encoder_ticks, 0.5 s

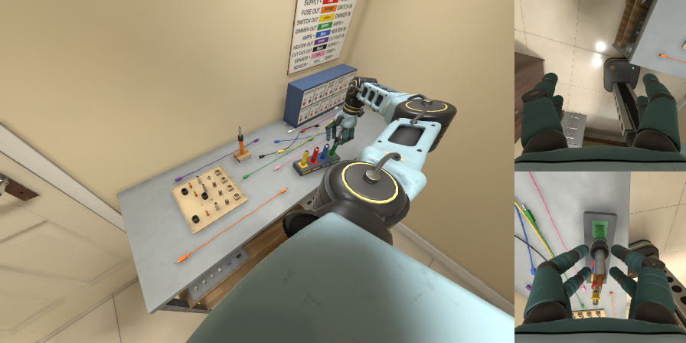R joints 88 105 -102 54 -77 82 -29, 199 -741 134, 3 9 -100, -92 40 1, 29, tips 19 -23 131, 19 22 131, -19 22 131, -19 -22 131. L joints 136 67 -115 117 -67 98 -41, 391 268 328, 0 0 -100, 0 -100 0, 112, tips 19 66 131, 19 -66 131, -19 -66 131, -19 66 131. Torso joints 722. Base. Head -52 50. Camera 100 -62 619, 40 -51 -76, -78 -62 0
3051,3242,892,2663,1176,2985,1716,29,19,-23,131,19,22,131,-19,22,131,-19,-22,131,3591,2805,739,3384,1288,3159,1577,112,19,66,131,19,-66,131,-19,-66,131,-19,66,131,722,0,0,2048,1461,2611

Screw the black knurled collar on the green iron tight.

3023,3235,905,2662,1136,3011,1064,23,19,-19,131,19,17,131,-19,18,131,-19,-18,131,3590,2805,739,3385,1288,3159,1577,112,19,66,131,19,-66,131,-19,-66,131,-19,66,131,723,0,0,2048,1462,2612
